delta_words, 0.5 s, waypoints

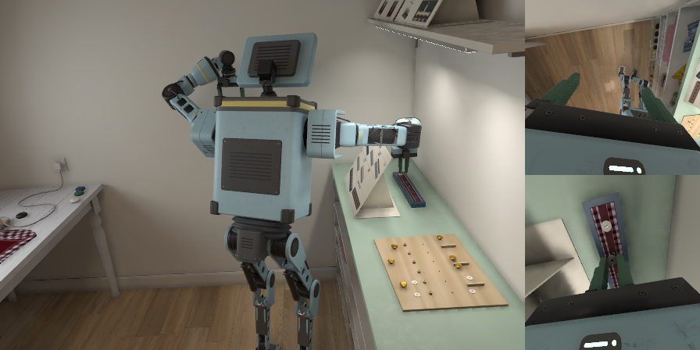R 606 802 1879, 0 100 0, 100 0 -5, 17. L -193 421 2056, 0 100 1, 91 0 -41, 110. Base. Camera 1670, -4 37 93, 100 10 0

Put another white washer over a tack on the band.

R down 26 near 4 close 4 L right 1 tipaway 0 B500500500
